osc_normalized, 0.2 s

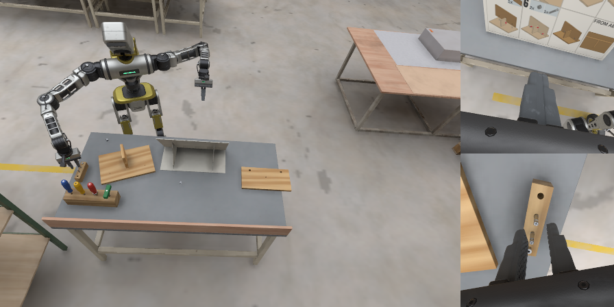R 509 -420 112, 0 0 -100, 6 -100 0, 24. L 366 396 309, 54 -20 -82, -34 -94 0, 0. Base. Camera 1583 -11 1437, -53 29 -79, 36 93 10

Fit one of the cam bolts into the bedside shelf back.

[-0.001, 0.007, -0.103, -0.011, -0.007, -0.013, 0.57, 0.000, 0.000, 0.000, 0.000, 0.000, 0.000, 1.00, 0.000, 0.000, 0.000]
